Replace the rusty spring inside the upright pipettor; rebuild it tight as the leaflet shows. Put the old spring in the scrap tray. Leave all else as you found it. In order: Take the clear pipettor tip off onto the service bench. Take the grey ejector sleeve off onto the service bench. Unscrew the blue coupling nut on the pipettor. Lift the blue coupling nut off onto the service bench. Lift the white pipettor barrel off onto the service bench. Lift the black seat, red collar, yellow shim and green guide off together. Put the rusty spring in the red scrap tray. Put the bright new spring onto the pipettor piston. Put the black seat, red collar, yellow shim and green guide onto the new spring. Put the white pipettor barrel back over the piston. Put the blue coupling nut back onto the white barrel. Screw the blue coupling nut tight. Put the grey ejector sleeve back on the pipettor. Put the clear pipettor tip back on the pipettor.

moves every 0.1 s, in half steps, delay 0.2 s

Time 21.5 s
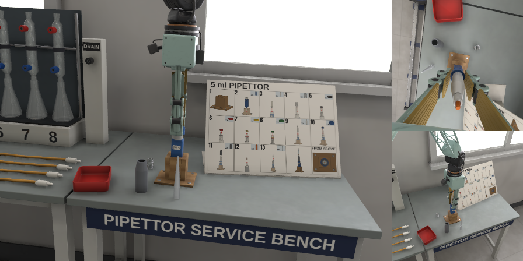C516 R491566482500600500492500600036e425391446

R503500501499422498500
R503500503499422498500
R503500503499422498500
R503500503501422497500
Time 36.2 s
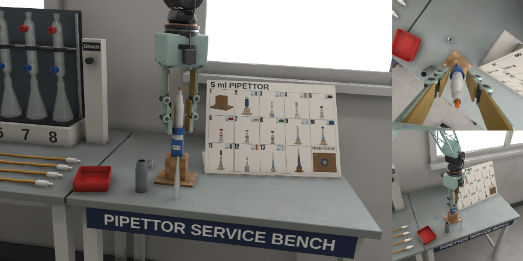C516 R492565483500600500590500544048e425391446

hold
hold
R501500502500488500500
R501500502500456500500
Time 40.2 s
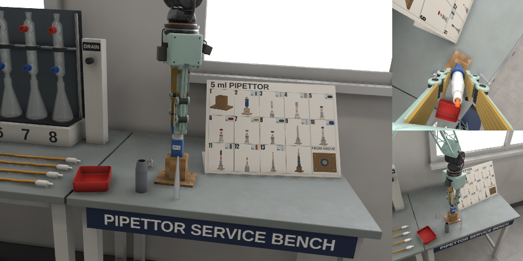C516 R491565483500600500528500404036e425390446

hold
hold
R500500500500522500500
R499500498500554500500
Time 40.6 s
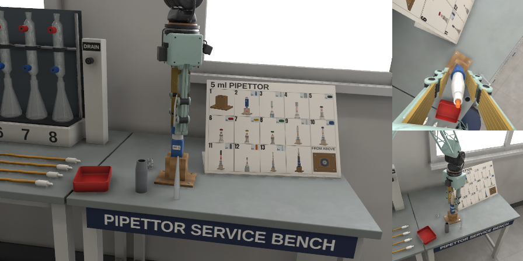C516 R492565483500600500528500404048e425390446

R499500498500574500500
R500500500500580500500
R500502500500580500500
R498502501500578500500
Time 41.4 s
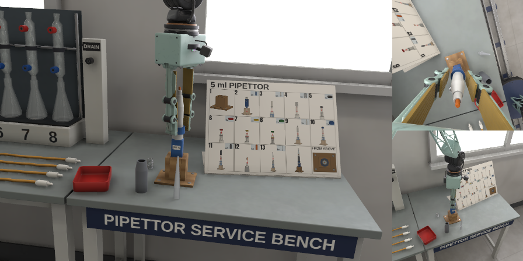C516 R492565483501600500438500422048e424390446

R500500500500580500500
R500500500500578500500
R500500500500578500500
R500500500500578500500
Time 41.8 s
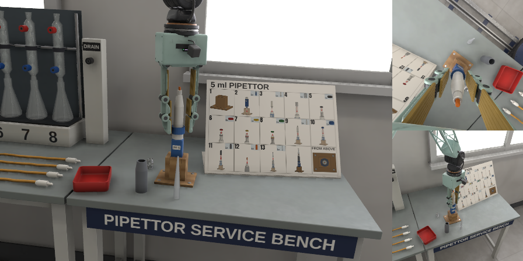C516 R492565483501600500404501472048e424390446

R500500500500578500500
R500500500502578499500
R500500500502578499500
R500500500501580502500
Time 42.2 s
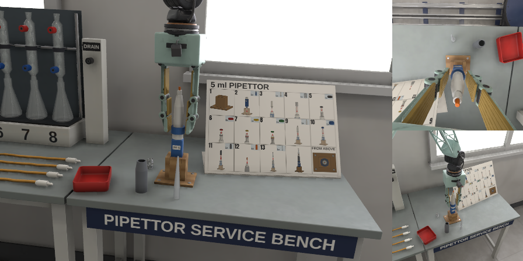C516 R492565483500600500405501532048e424390447

R500500500501580502500
R500500500500578500500
R500500500500578500500
R501502502500578500500
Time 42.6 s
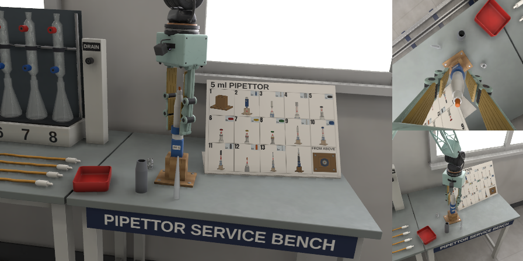C516 R492565483500600500441500581048e425390446

R500500500500578500500
R500498500500578500500
R500500500500578500500
R500500500500580500500
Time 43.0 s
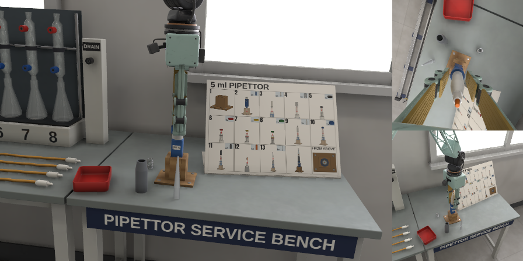C516 R492565483500600500505500600048e424390446

R500500500500580500500
R500500500500578500500
R500500500500578500500
R500500500502576499500
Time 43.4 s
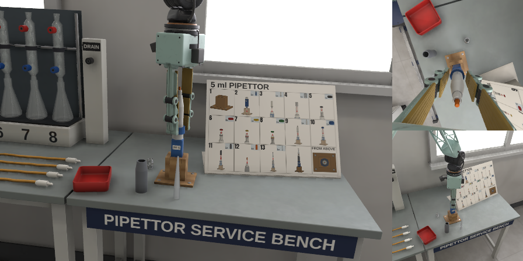C516 R492565483500600500562500579048e425390446

R500500500502548499500
R500500500500516500500
hold
R500500500500498500479
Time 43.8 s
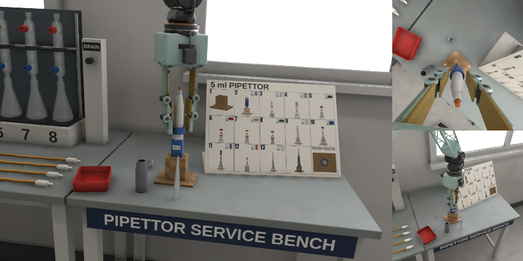C516 R492565483501600500589499545048e424390446

hold
hold
hold
hold
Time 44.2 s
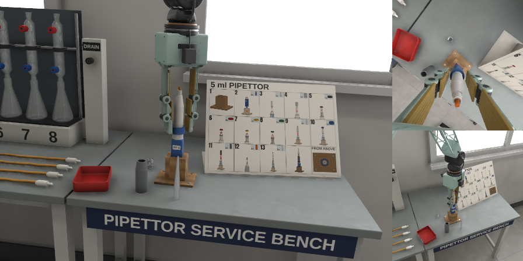C516 R492565483501600500590499545047e424390446

hold
R503500501500496500500
R503500501500470500500
R503500501500438500500
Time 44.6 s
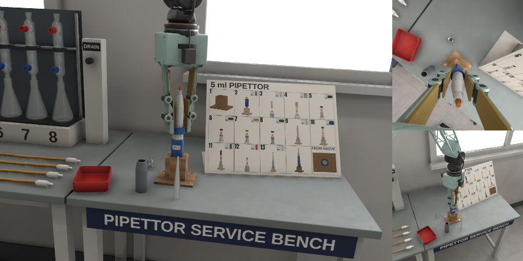C516 R491565483500600500589500545036e424390446

R503500501500424500500
R503500501500420500500
R503500501500420500500
R503500501500420500500
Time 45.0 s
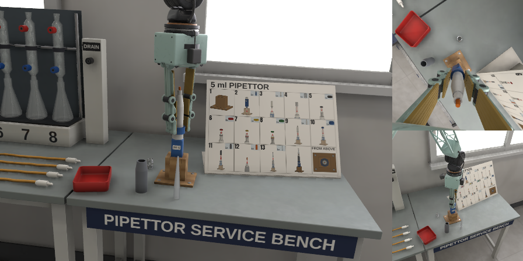C516 R491565483500600500566500575036e425390446

R503500501499420498500
R503500501499420498500
R503500501500420500500
R503500501500420500500
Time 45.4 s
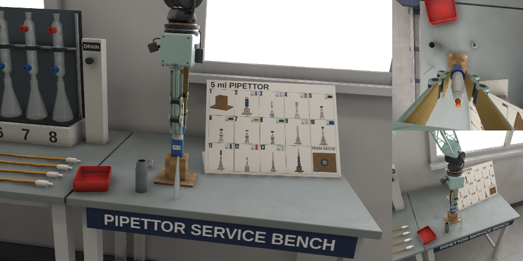C516 R491565482500600500503500600036e424390446

R503500501499420498500
R503500501499420498500
R503500501499420498500
R503500501499420498500
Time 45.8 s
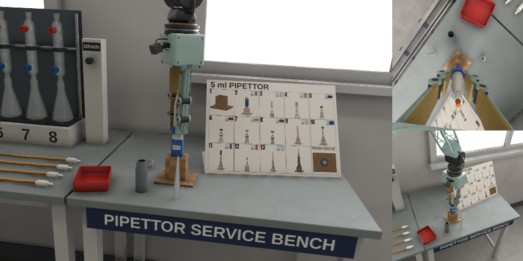C516 R491565482500600500446500584036e425390446

R503500501499418498500
R503500501499420498500
R501500502499420498500
R501500502499420498500
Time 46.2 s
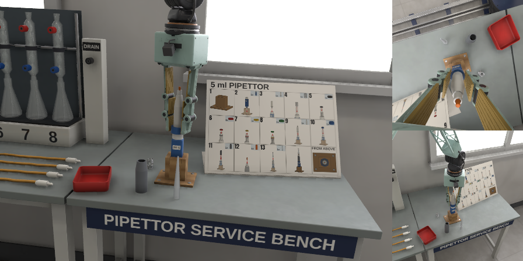C516 R491565482500600500410499544036e425390446

R503500501499420498500
R503500501501420497500
R501500502501420497500
R501500502501422497500
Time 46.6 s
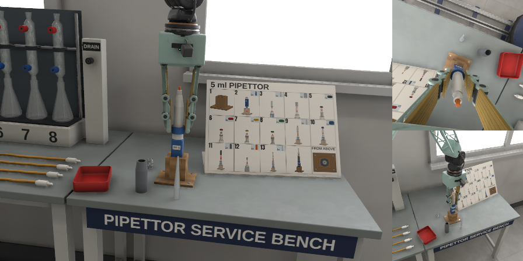C516 R491565482499600500403499477036e425390446

R501500502501422497500
R503498501502422499500
R503498501502422499500
R501498502501422497500
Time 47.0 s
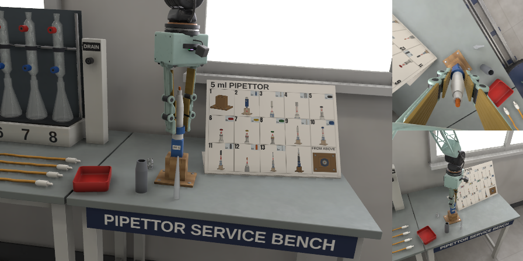C516 R491565482500600500428500430036e425390446

R501498502501422497500
R501496502502420499500
R503496501502420499500
R501496502502432499500
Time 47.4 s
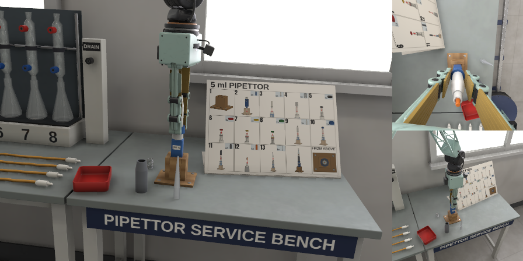C516 R491565483500600499481499402036e424390447

R500498500502462499500
hold
hold
R500484500
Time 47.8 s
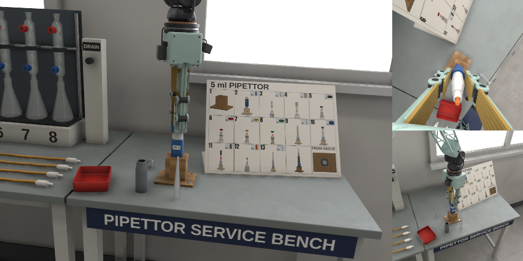C516 R492564483500600500528500404036e424390446

R500464500
R500442500
R500434500
R499428498
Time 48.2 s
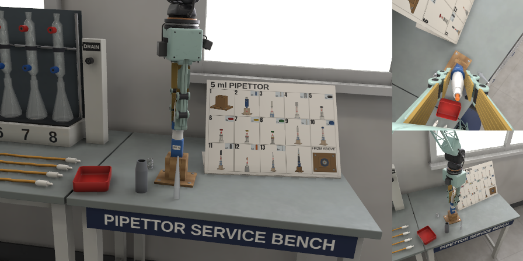C516 R492559483501600501528500404036e421385444

R500428500
R500428500
R501428502
R500426500499504503500
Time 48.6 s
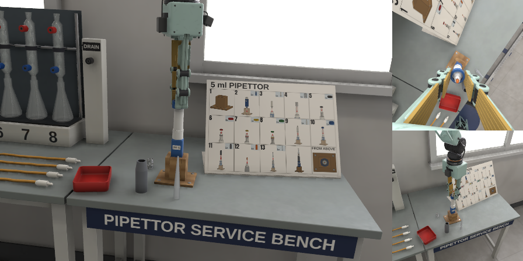C516 R491545483501600501528500404036e416379441

R504424498498510501500
R514432492498514501500
R524450485499518503500
R539494479501520502500
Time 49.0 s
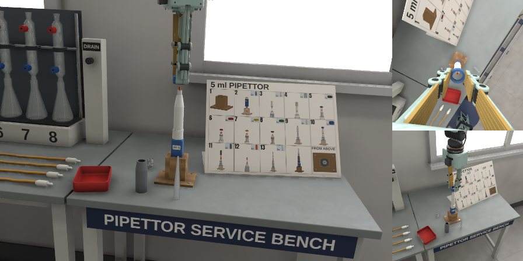C516 R492528482501600500524500403036e409372438

R549536472500522500500
R552572473500526500500
R546590476499528498500
R541598478500528496500
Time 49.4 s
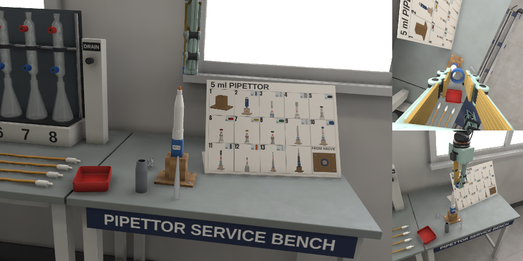C516 R501527477499600500507500400036e416377435

R533600481500530496500
R530602483500530496500
R526604484500530496500
R520606487501530497500
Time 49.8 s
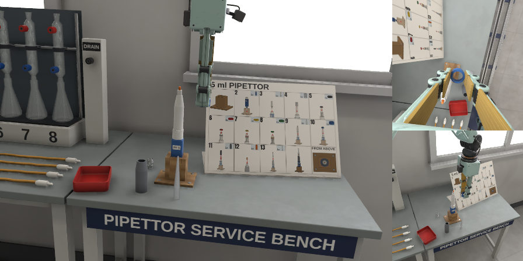C516 R508546473499600500487500401036e426386436

R518606490501530497500
R516606491498530496500
R512604493498528496500
R508604494500528496500
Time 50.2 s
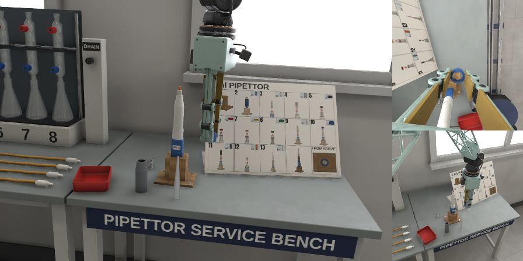C516 R514571470499600500462500408036e440405439

R506602498501528497500
R502582499501522497500
R501558497501514497500
R499536498501508497500
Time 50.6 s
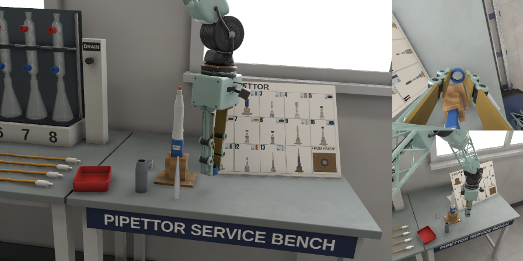C516 R515594469499600500443499418036e448419441

R500524500
R498510501
hold
hold
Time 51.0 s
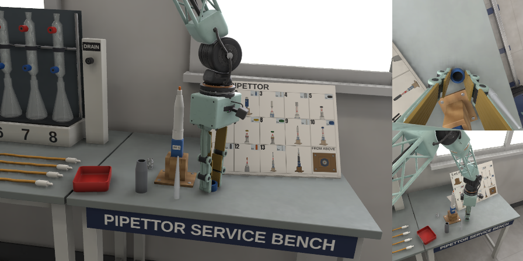C516 R516601469500600500439500421036e449422442

R500500500
hold
hold
hold
R500500500500500500521
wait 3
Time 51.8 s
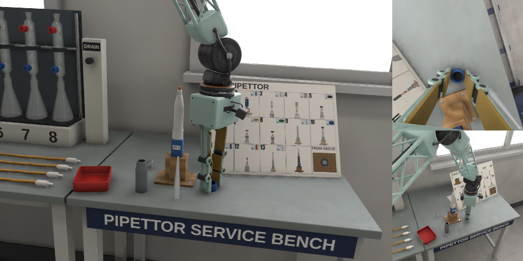C516 R516601469500600500439500420038e449422442

hold
hold
R498492501
R496470502
R492444506
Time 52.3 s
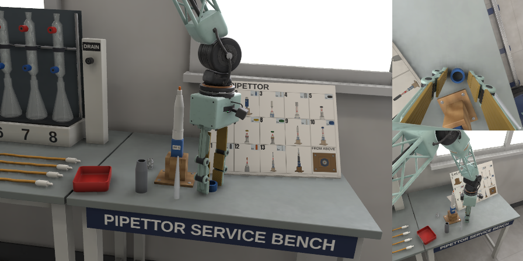C516 R516601469500600500439500420058e449422442

R488418507
R485406511
R483400512
R480404513499500503492
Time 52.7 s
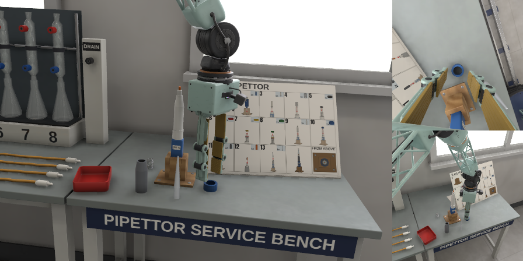C516 R514589470501600500439501420058e445413441

R476404515
R468410516
R459428520
R452456525
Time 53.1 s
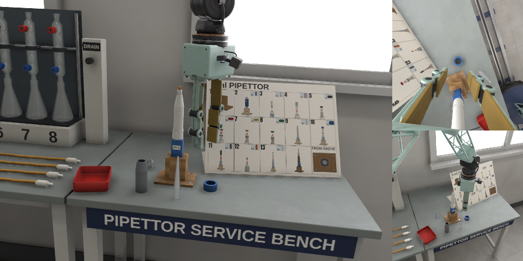C516 R509568473501600500439501421058e434398440

R443494529
R444520531
R453524527
R468512521
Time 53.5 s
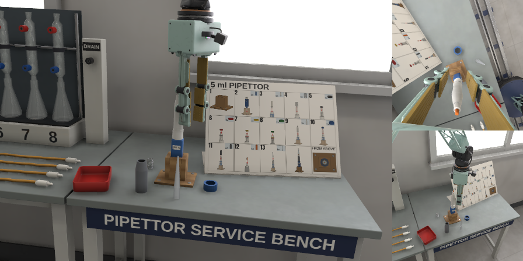C516 R499558478501600500439501421050e425388442

hold
R496500502
hold
hold
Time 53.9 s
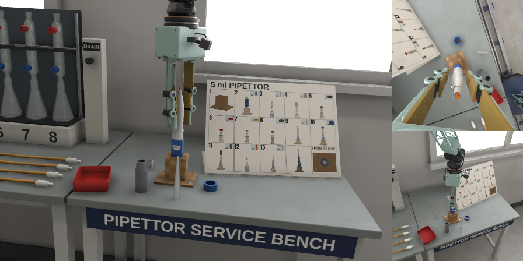C516 R492561483501600500439500421050e423388446

R500502500500500500471
hold
R501500502
hold
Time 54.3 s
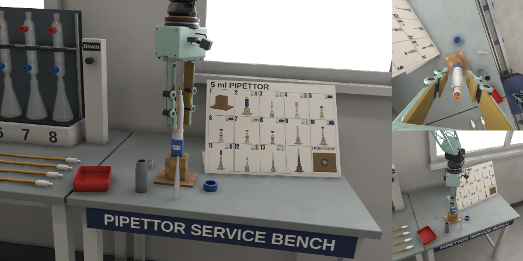C516 R492561482500600500439500420050e423388445

R500500500
hold
R500494500
R500476500
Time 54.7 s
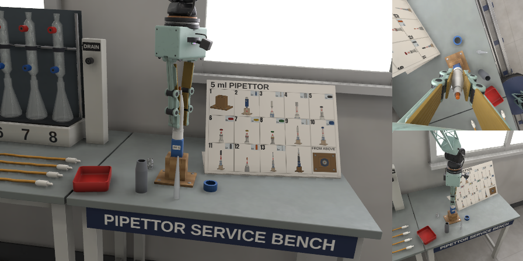C516 R492561483500600500439500420025e423388445

R500456500
R500438500
R500428500
R502420499
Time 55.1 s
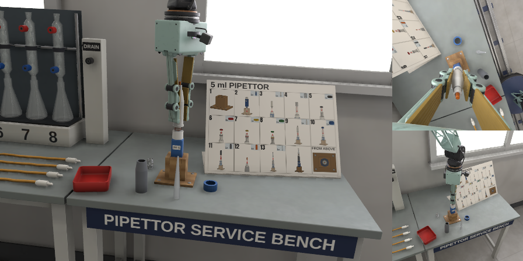C516 R492556483501600500439500420025e420385444

R507422495
R516432487
R529462477
R544506466
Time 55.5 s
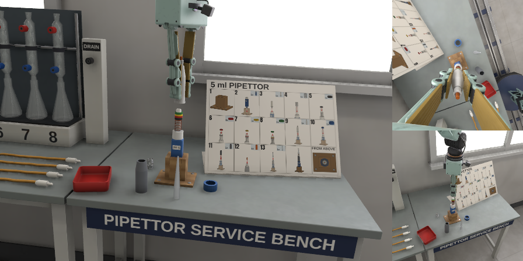C516 R492539482501600500439501420025e413377440

R554550459
R556576458
R552588458
R549594461
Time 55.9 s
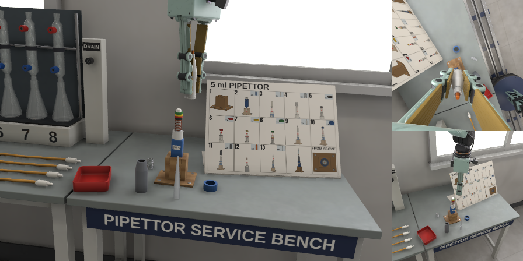C516 R501538475499600500439500420025e419379436

R545596463
R544598466
R544598466
R540600467
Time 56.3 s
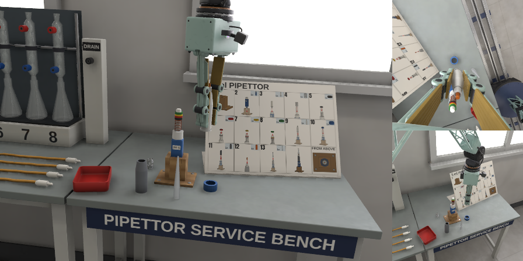C516 R511558467498600500439499420025e433393435

R538600468
R538600468
R535592474
R524574481
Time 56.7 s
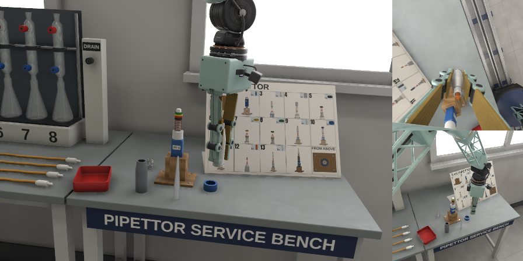C516 R521582459498600500439499420025e448413432

R514554487
R506536493
R500522500
R498508501
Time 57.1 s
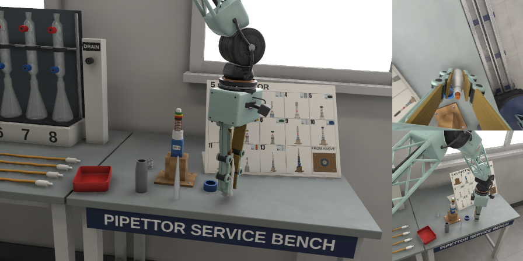C516 R526596455499600500439500420025e453422432

hold
hold
hold
R500502500500500500525
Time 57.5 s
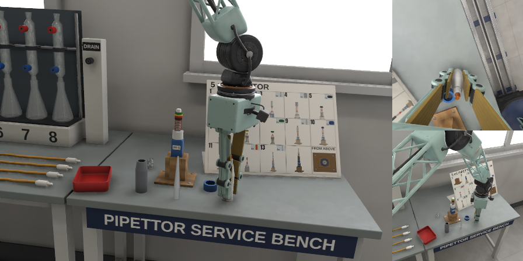C516 R526598455500600500439500420025e454423432

hold
hold
hold
R500500500
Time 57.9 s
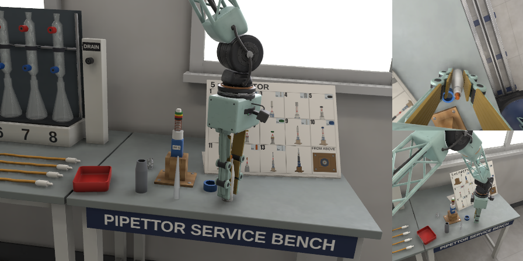C516 R526598455500600500439500420041e454423432

hold
R498498501
R491480508
R477458518
R461434530
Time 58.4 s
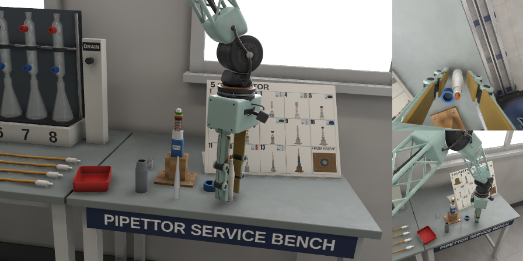C516 R526598455500600500439500420050e454423432

R447422538501500502492
R439418546
R438422549499500503500
R435426552
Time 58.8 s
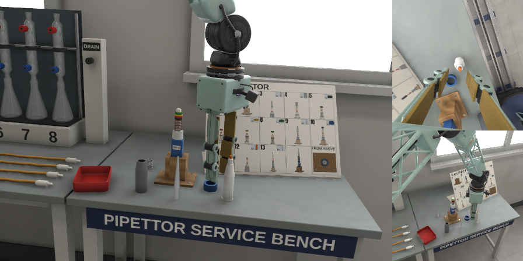C516 R518586461501600501439501420050e446411435

R433426553
R433430553
R435434550
R447446543
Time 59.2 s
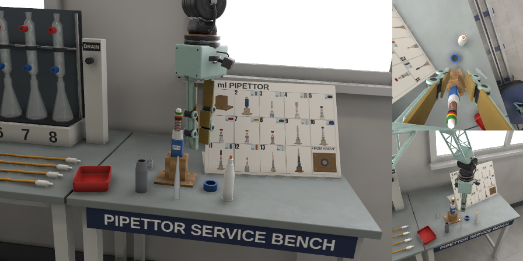C516 R504569473502600500439501421042e432395440

R462460532
R481480517
hold
R500502500
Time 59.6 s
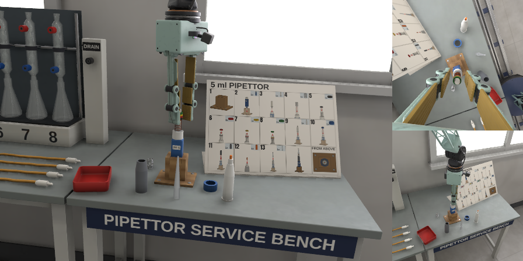C516 R492557482502600500439501421042e421385444

hold
R500500500501500502471
hold
R500500500500500500500
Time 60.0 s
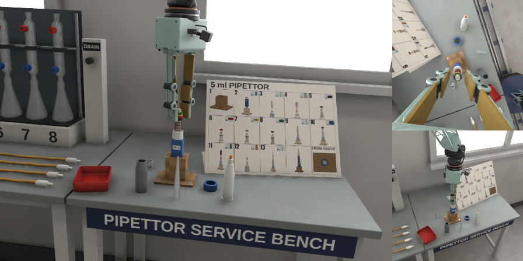C516 R491556483500600500439500420042e421385444

hold
hold
hold
hold
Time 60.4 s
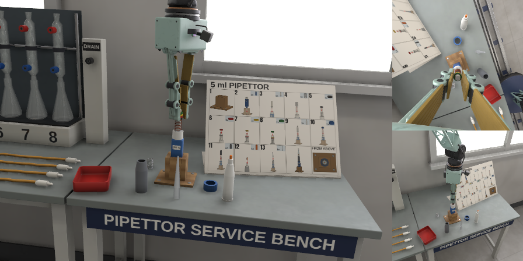C516 R491556483500600500439500420021e421385444

R500486500500500500492
R500470500
R498448501
R499432503
